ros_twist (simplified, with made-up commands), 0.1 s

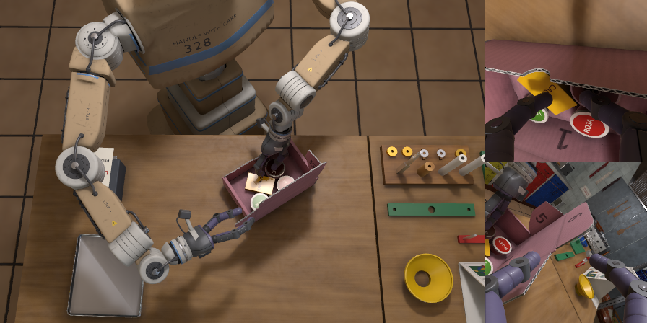R 532 -220 1035, 8 99 -14, 62 6 78, 53, tips 0 -36 146, 0 33 147. L 430 -58 849, 24 -33 -91, 3 94 -34, 29, tips 0 23 146, 0 -23 146. Base. Camera 697 -339 2103, -25 18 -95, 57 82 0

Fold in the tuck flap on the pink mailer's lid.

right_twist: {linear: {x: 0.007, y: 0.085, z: 0.000}, angular: {x: -0.01, y: -0.17, z: 0.00}}
right_gripper: {position: 0.046}
right_thumb: {thumb_x: 0.000, thumb_y: 0.025, thumb_z: 0.000}
right_index: {index_x: 0.000, index_y: -0.036, index_z: 0.000}
left_twist: {linear: {x: 0.000, y: 0.000, z: 0.000}, angular: {x: 0.00, y: 0.00, z: 0.00}}
left_gripper: {position: 0.041}
left_thumb: {thumb_x: 0.000, thumb_y: 0.000, thumb_z: 0.000}
left_index: {index_x: 0.000, index_y: 0.000, index_z: 0.000}
cmd_vel: {linear: {x: 0.000, y: 0.000}, angular: {z: 0.00}}
